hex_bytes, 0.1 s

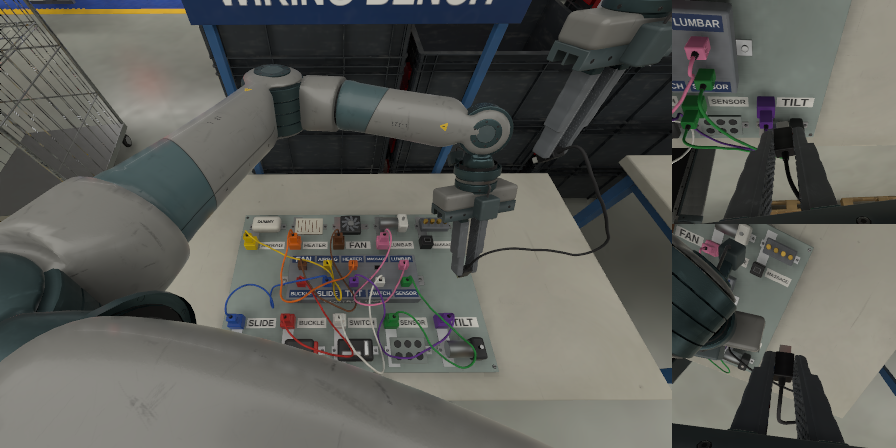R 328 285 322, 4 98 -18, 96 1 28, 19. L 251 496 219, 10 86 -50, 98 0 21, 19. Base. Head 19 57. Camera 644, 0 84 54, 100 0 0

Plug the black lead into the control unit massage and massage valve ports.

83A8AB8CF81F788849FFF8257247478287EB841FF7800800800800800
